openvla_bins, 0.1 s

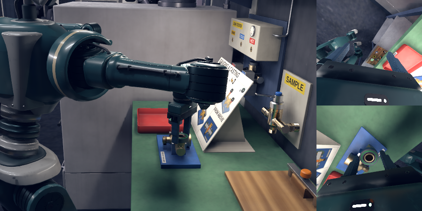R 74 100 1069, -4 94 33, -56 25 -79, 61. L -274 -98 1364, -5 94 33, 93 -8 36, 110. Base. Camera 545, 3 -94 -33

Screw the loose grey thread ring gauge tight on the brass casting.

128 128 128 130 88 114 141 128 128 128 128 128 128 255 128 128 128
